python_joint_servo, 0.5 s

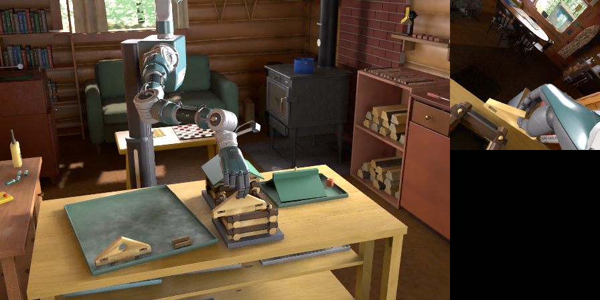R joints 22 72 -9 57 46 -62 40, 451 -756 192, 0 1 -100, 46 -89 -1, 9, tips 15 34 124, 24 59 125, 6 58 126, -10 42 56, -22 42 51. Torso joints 781. Base. Camera 612 -2088 810, -14 93 -34, 99 14 -2
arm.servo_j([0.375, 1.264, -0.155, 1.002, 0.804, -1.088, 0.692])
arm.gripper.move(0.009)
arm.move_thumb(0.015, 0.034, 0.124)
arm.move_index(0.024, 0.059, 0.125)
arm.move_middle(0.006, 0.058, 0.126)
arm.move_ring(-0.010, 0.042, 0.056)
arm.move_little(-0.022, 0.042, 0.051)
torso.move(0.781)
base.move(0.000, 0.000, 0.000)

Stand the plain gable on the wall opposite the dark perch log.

arm.servo_j([0.381, 1.219, -0.185, 1.187, 0.691, -1.211, 0.909])
arm.gripper.move(0.000)
arm.move_thumb(0.016, 0.051, 0.119)
arm.move_index(0.023, 0.051, 0.123)
arm.move_middle(0.006, 0.049, 0.122)
arm.move_little(-0.021, 0.041, 0.051)
